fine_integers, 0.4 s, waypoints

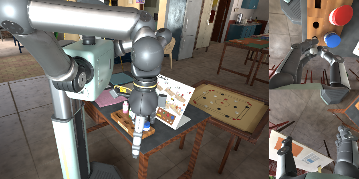R 410 -436 1220, 0 0 -100, 0 100 0, 126, tips 0 -75 145, 23 74 147, 0 74 147, -23 74 147. L 329 13 916, 1 0 -100, 64 77 1, 17, tips 0 17 144, 23 3 144, 0 -17 147, -23 2 144. Base. Camera 466 -846 1565, -18 88 -45, 98 22 4
41004,-43565,121951,-14,-31396,-31,12610,0,-7531,14509,2303,7364,14674,0,7364,14674,-2303,7364,14674,32857,1336,91628,10696,29461,53,1673,0,1748,14449,2303,260,14390,0,-1695,14736,-2303,190,14417,0,0,0

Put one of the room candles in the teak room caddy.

41010,-43540,121958,-14,-31404,-30,12610,0,-7528,14510,2303,7360,14675,0,7360,14675,-2303,7360,14675,32874,1363,90765,10697,29446,39,201,0,1092,14237,2303,257,14385,0,-512,14337,-2303,181,14414,5,-4,1
